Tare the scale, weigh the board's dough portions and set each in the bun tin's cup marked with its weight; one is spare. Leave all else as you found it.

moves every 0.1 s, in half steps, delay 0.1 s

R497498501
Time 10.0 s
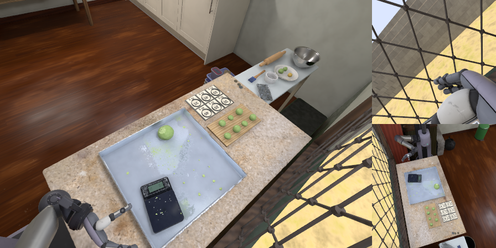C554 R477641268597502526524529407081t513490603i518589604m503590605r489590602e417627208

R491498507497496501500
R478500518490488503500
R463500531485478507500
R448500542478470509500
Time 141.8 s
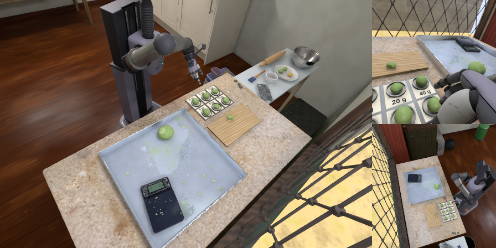C554 R538682466559580488481500402052t512495604i512583605m505537562r492534556e488616436

hold
hold
hold
hold
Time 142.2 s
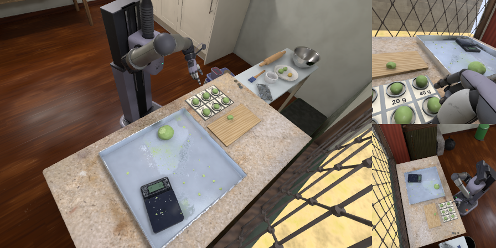C554 R538682466559580488481500402052t512495604i512583605m505537562r492534556e488616435

hold
hold
hold
hold
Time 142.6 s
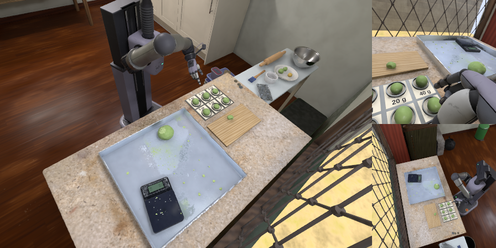C554 R538682466559580488481500402052t512495604i512583605m505537562r492534556e488616435

done
